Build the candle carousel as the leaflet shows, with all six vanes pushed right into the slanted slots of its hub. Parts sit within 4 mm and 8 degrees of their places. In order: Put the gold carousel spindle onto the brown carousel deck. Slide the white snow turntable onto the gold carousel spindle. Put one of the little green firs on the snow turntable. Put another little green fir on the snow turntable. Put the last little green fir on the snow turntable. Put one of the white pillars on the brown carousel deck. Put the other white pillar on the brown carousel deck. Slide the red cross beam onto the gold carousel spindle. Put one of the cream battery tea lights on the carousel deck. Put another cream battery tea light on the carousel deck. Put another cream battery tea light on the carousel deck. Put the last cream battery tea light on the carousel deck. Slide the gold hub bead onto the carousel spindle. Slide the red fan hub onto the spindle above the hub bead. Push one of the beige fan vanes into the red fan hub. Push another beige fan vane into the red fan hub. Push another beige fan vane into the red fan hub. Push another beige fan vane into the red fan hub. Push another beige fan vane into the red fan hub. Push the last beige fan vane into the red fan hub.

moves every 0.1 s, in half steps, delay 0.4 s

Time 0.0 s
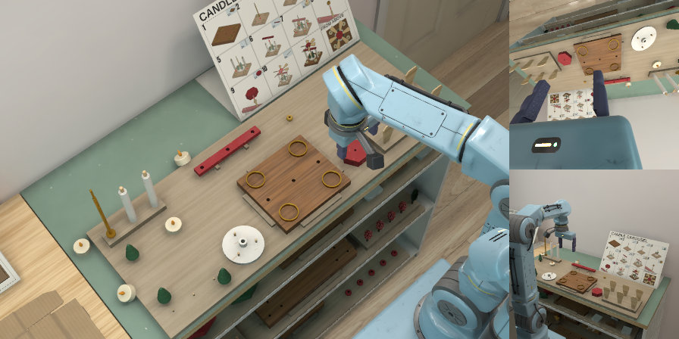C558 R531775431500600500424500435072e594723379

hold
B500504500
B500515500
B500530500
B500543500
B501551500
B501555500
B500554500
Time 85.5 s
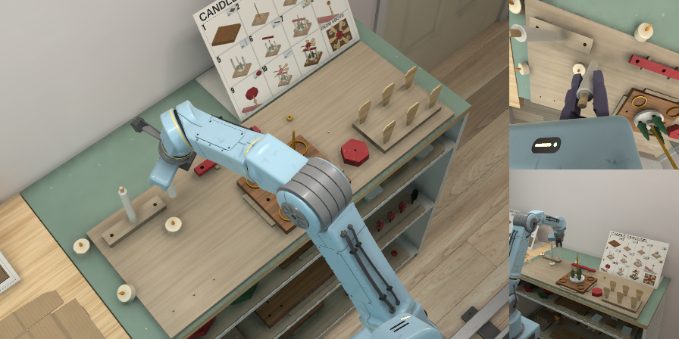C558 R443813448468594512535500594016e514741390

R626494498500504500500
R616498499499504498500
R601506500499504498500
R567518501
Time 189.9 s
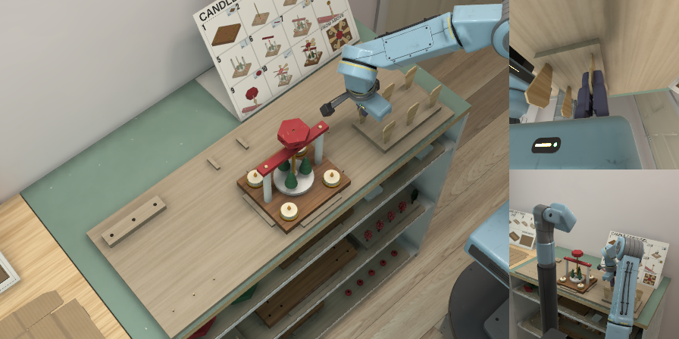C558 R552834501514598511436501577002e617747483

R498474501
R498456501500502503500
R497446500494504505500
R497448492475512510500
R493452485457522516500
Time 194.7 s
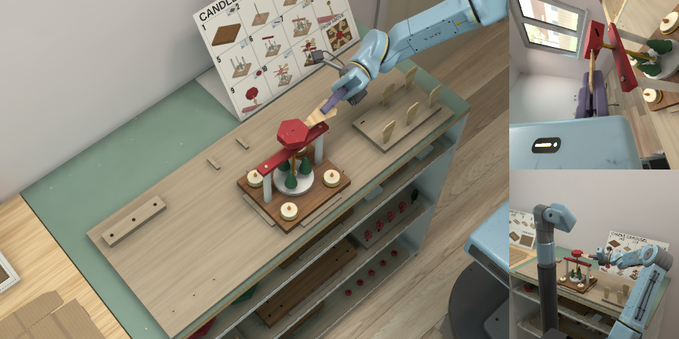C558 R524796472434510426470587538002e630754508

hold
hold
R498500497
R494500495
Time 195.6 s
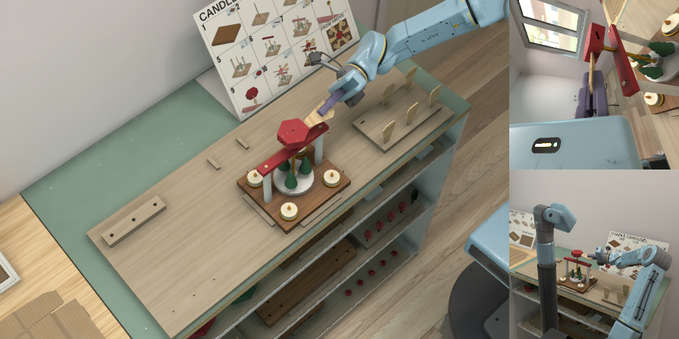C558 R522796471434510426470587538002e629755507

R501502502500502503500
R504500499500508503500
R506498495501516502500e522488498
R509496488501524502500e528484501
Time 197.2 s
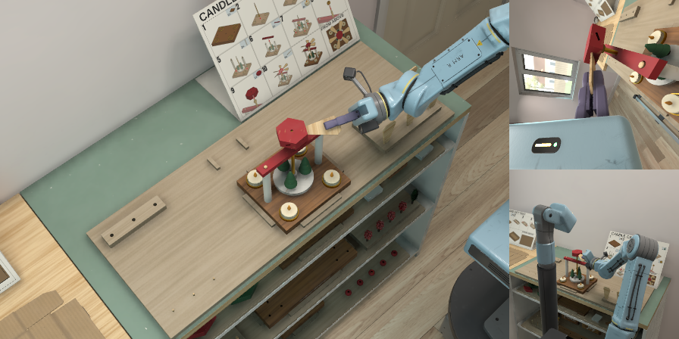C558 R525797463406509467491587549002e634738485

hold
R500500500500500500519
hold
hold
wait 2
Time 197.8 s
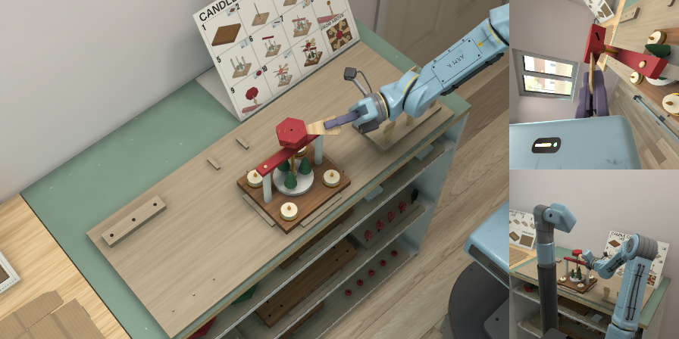C558 R525797463406509467491587549002e634738484

hold
hold
R498508504
R499512508
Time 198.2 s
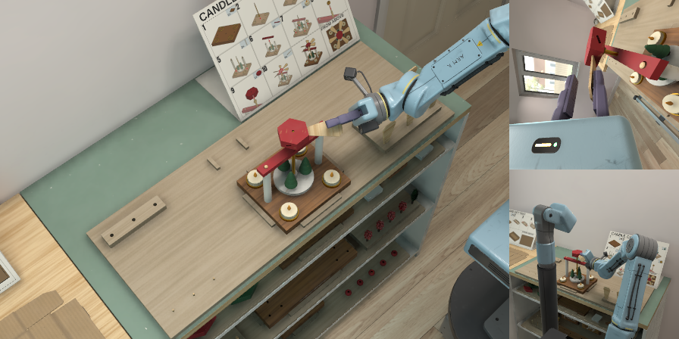C558 R525797463406509468491587549025e634738484

R504506518
R511496527
R522484541
R529476551502498499500
R537478550509492495500
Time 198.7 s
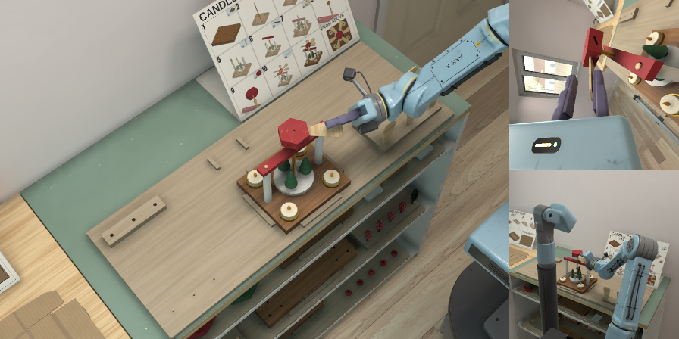C558 R525798464406509468491587549025e633739485

R536488543517486489497
R530504525525480483500e537496515
R525516509528476478500e524500514
R522522506530474477500e508496497
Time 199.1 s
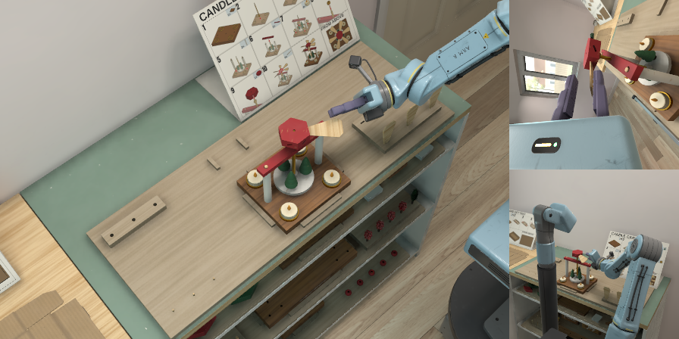C558 R529795472406509467491587549025e639737487

R524522502533472477500e493488472
R524524502534472476500e484486459
R528526503538468473500e477488454
R532528505541464471500e474492457
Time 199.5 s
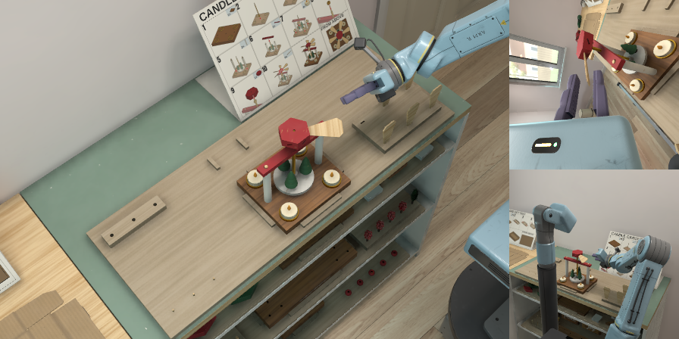C558 R535794478412523459492580560022e647736489

R535530509542464470500e477496467
R536530510545462467500
R536528510545462467500
R534528511544464468500
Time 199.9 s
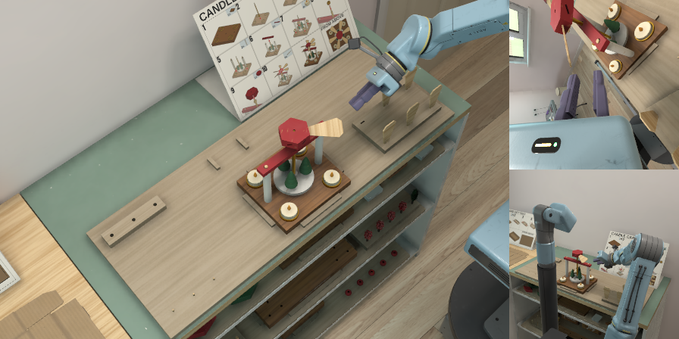C558 R541800479431552450490561578022e644733481

R534526511545464470500
R535526513545462467500
R533524513544462468500
R532524515544462468500
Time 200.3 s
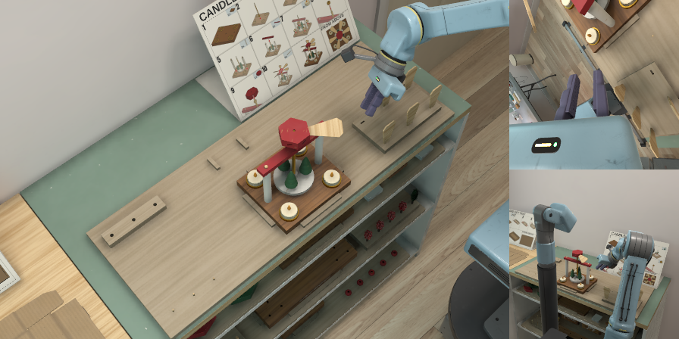C558 R548805481456578455479540589022e639732476

R533526513542462470500
R531528511541464471500
R523532510530474477500
R511536504517486486500
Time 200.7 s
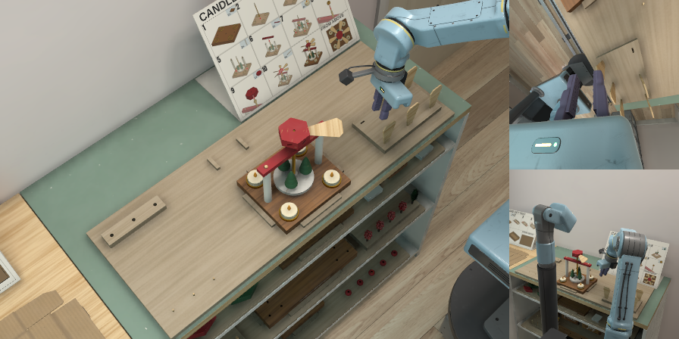C558 R557812484490597480458514589022e635733471

R506530501
R502512499502498499500
hold
hold
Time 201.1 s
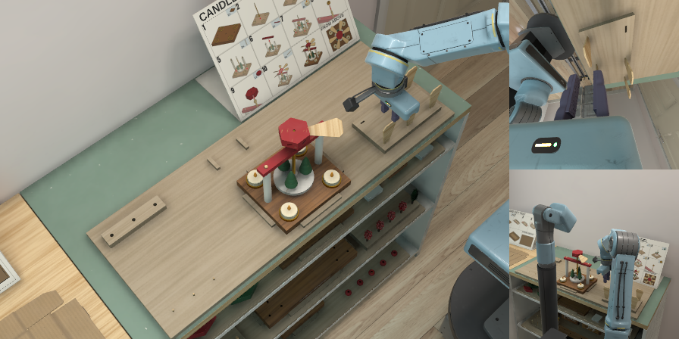C558 R563817487511599508438501579022e630734467

hold
hold
hold
hold
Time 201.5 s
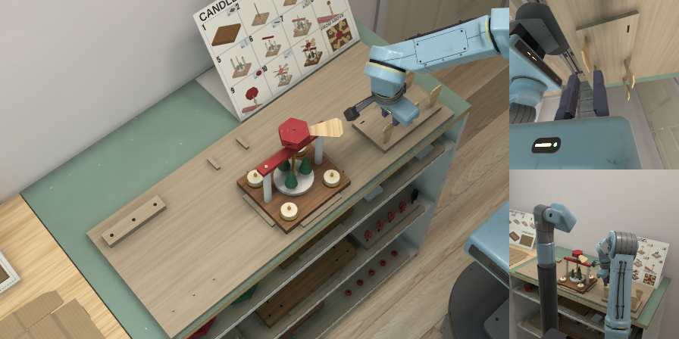C558 R563821487513598511436500577022e629734467

hold
R502516496
R504532495
R504540495
R502542496
R502538496
R503532498
R503520498
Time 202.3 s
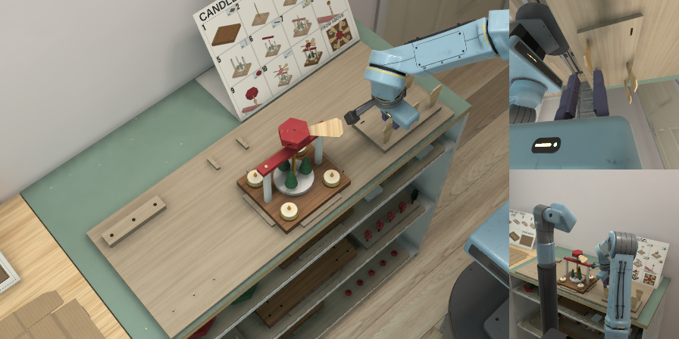C558 R564825487513598511436500577022e628735467

R500512497
R500504497
hold
hold
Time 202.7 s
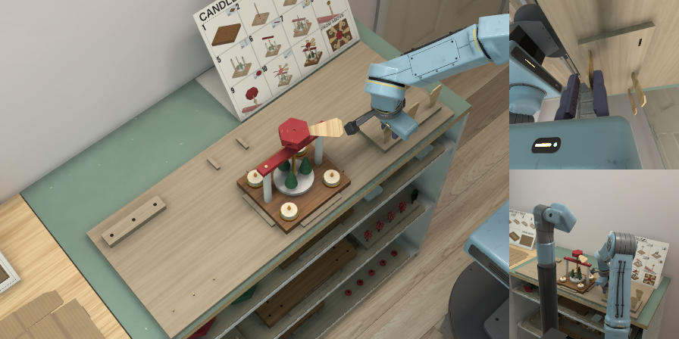C558 R564833486513598511436500577022e625737468

R500500500500500500478
hold
hold
hold
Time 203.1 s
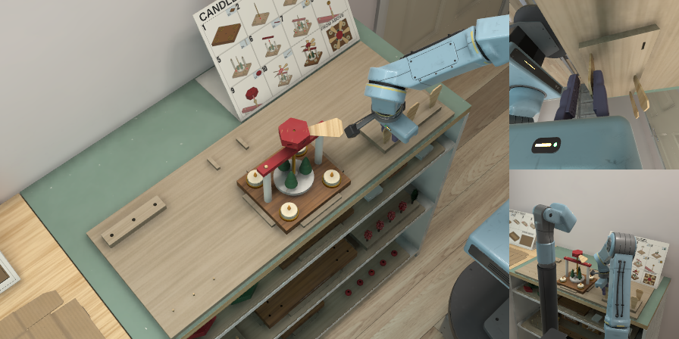C558 R565834485513598511436500577022e624737468

hold
hold
hold
hold
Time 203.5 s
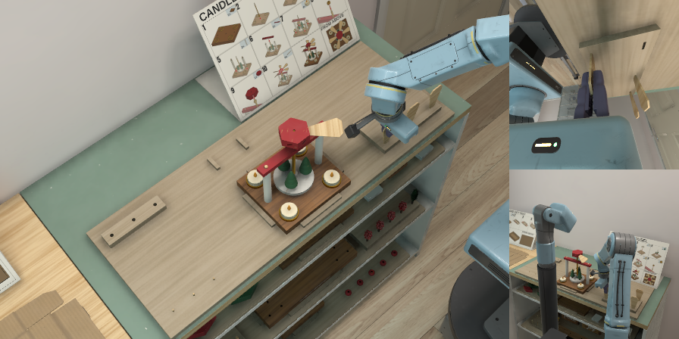C558 R565834485513598511436500577002e624737468

R498486501
R498472501
R498456501498500501500
R493446501491502502500e521492507
R477438500468508502500
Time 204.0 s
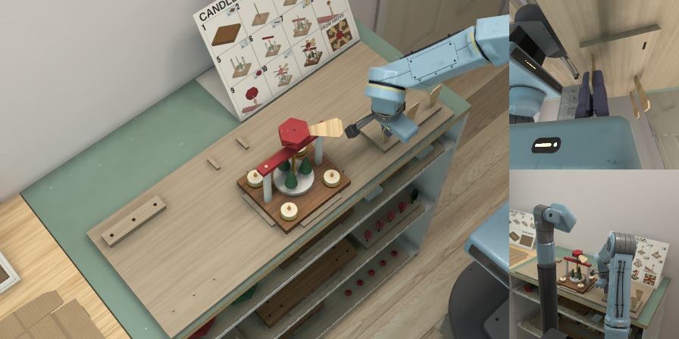C558 R565834485514598511436500577002e624737469

R460436504447514503500
R448434502435516505500
R447432501432518504500
R447436503432518504500
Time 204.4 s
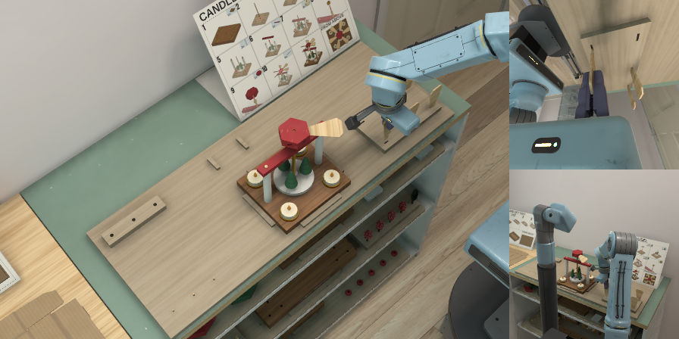C558 R564826485513599508436502577002e628735468

R444436506432518504500
R441444506434518506500
R435456505434518506500
R429472510431518506500
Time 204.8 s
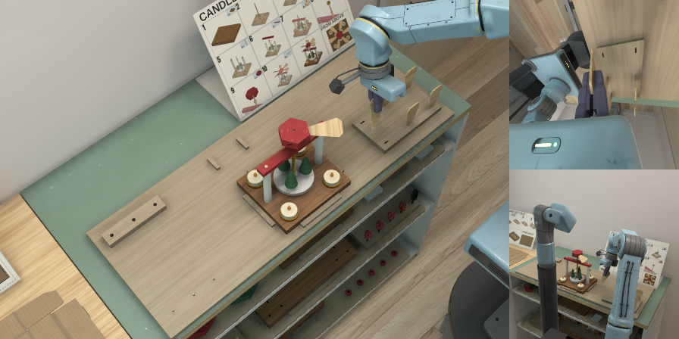C558 R554811485509593465445534576002e625741480

R424486516431518506500
R420494517432518504500
R420500514437518504500e452600545
R439504500454514503500
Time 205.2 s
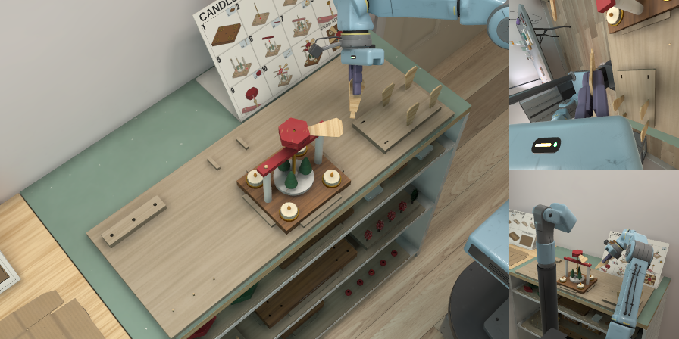C558 R541798487498565424453566558002e617753495

R465504487477508503500
R484502482491504502500
hold
hold
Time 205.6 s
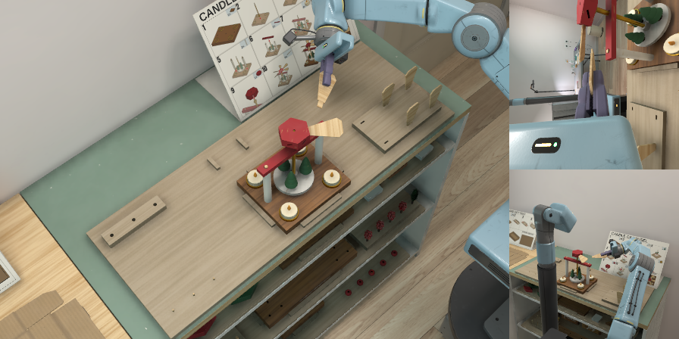C558 R524796490485521404456586526002e606774507

hold
R492502486499500498500
R485502471
R483502462499498498500
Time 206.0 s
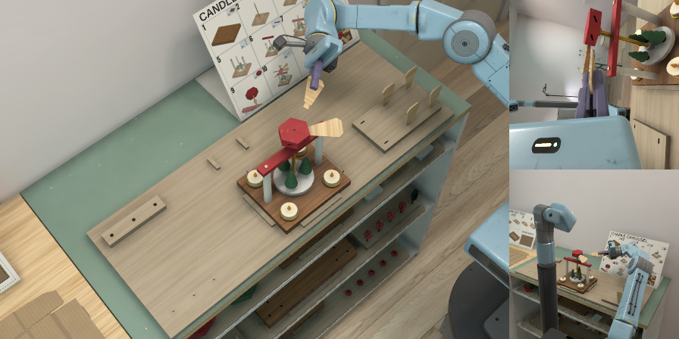C558 R519796488481511402455588518002e604778507

R484500467
R490500480499500498500
hold
hold
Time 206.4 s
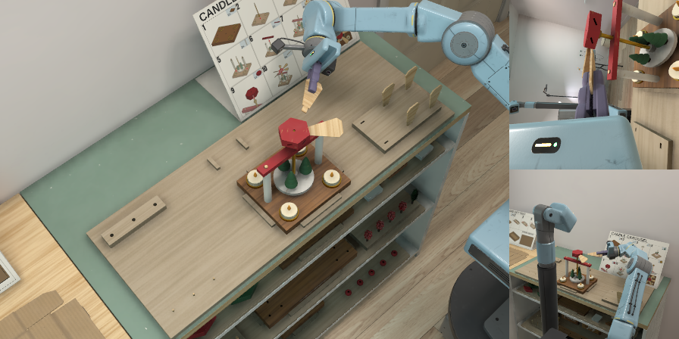C558 R518796485481510402456588518002e603778506

hold
hold
hold
hold
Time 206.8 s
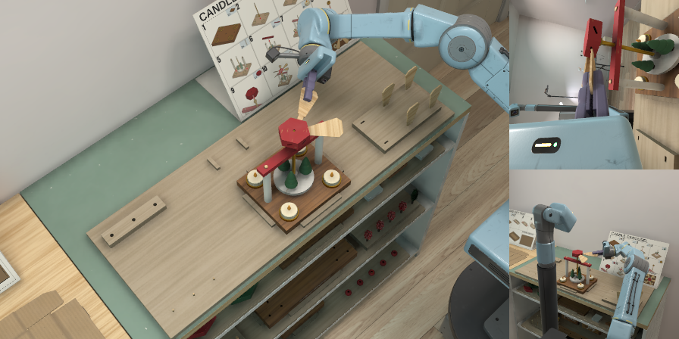C558 R516796481481510402457589517002e601777504

R500500497501500504500
R499498496501500507500
R499498496499500506500
R498500497
R498500497
R498500494
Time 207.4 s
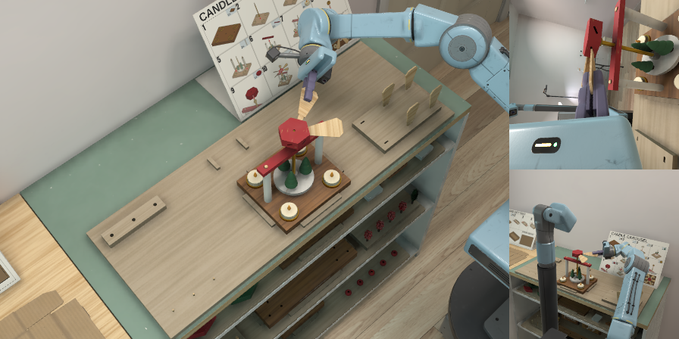C558 R516796480481510402455588517002e601777504

R498500491
R498500491
R497502492
R498502494
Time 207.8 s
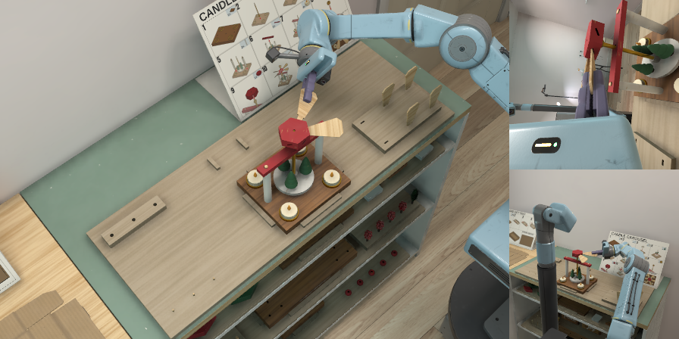C558 R515796479481509402454587517002e601777504

R498500497
hold
R500500500
hold
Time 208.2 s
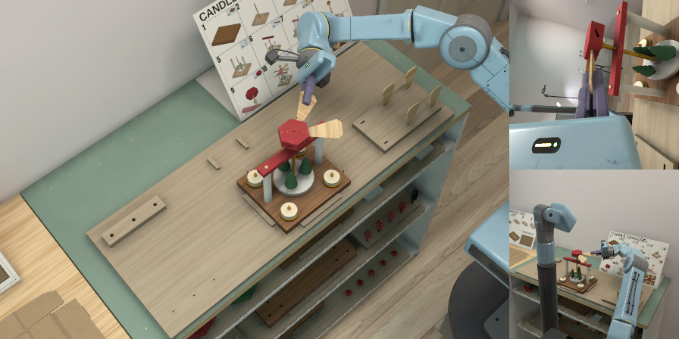C558 R515796478481509402454587517002e601777503

hold
hold
hold
R498500497
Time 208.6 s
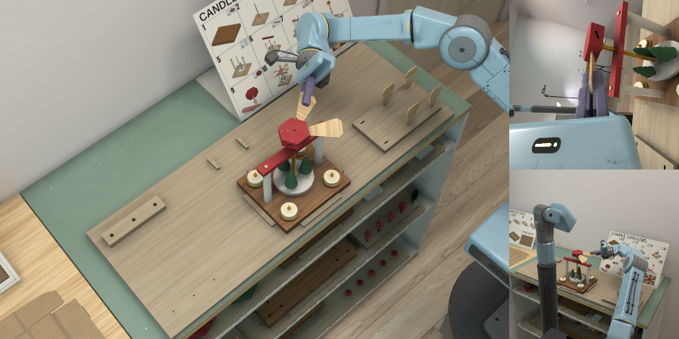C558 R514796477481509402454587517002e601777503

R497500492
R497500492
R498500494
R498500494
R498500494
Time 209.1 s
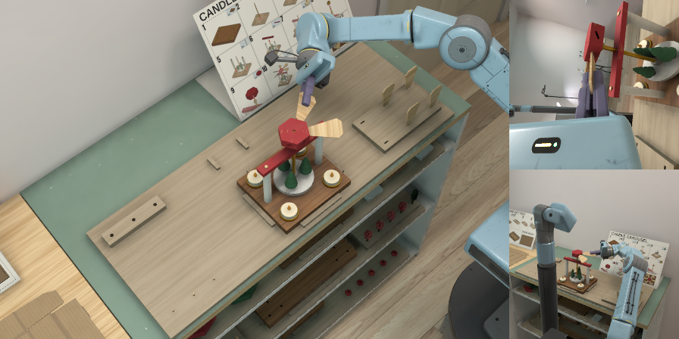C558 R514796477481509402454587517002e600777502

R499500498501502502500
R500500503
R502500503500508500500
R507502499500514500500
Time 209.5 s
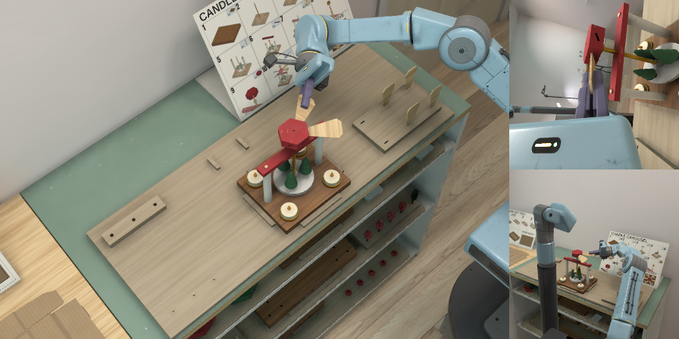C558 R514796475481509402454587517002e600776502

R515498496498522501500
R518498491500530500500
R521500488500540500500
R523500484501546502500
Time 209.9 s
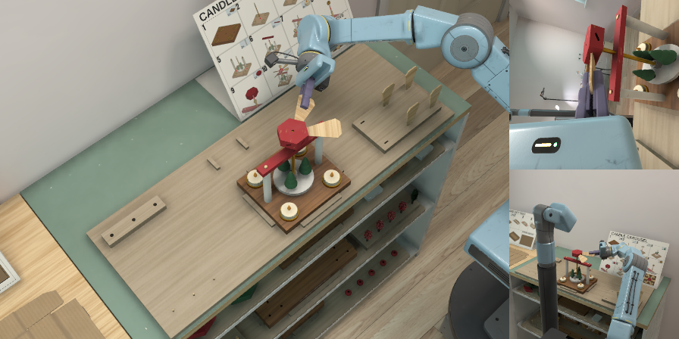C558 R514797476477509403454587519002e601775502

R522498483501548502500e569428474
R521498478498548501500
R520500477498548501500
R514500476500548500500
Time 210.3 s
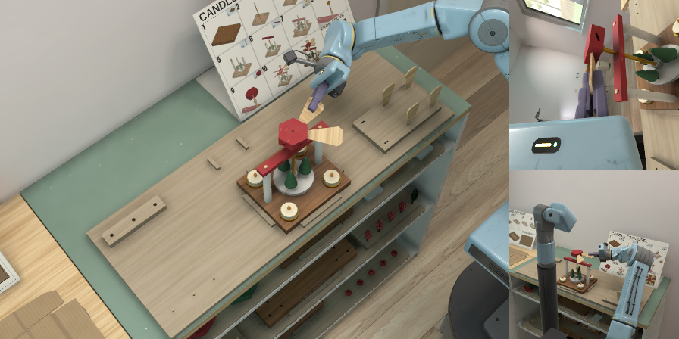C558 R518796473453509412460587530002e612760500

R512498476499546498500
R510498477498542501500e522460434
R510498480498538501500
R505500484500530500500
